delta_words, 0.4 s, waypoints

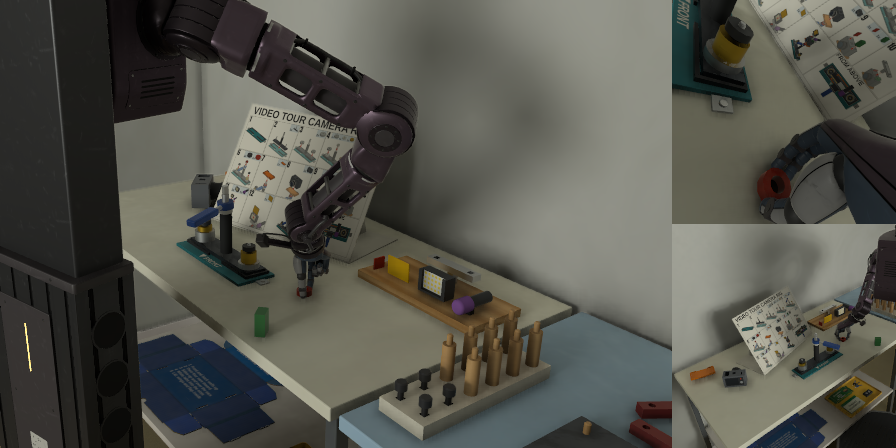R -41 623 1339, 0 100 0, 12 0 99, 24, tips 13 20 104, 20 57 106, 5 57 105, -8 34 51, -18 33 46. Base. Camera 636, 1 34 94, 100 -3 0

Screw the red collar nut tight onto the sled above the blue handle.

R left 1 up 13 away 1 ccw 3 close 15t501515496i499492498m500492497r500500497l500501497 B500500500
